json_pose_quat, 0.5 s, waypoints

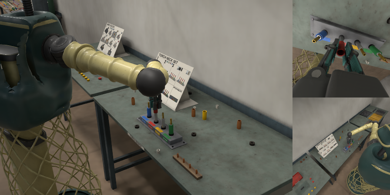R 428 -472 148, 0 0 -100, -40 -92 0, 22. Base. Camera -858 -1429 957, 71 56 -43, 60 -80 -5
{"arm": {"position": [0.428, -0.472, 0.148], "rotation": [0.001, 0.979, -0.206, 0.000], "gripper": 0.022}, "base": [0.000, 0.000, 0.000]}

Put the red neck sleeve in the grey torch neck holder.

{"arm": {"position": [0.427, -0.472, 0.135], "rotation": [-0.001, 0.979, -0.205, 0.000], "gripper": 0.013}}
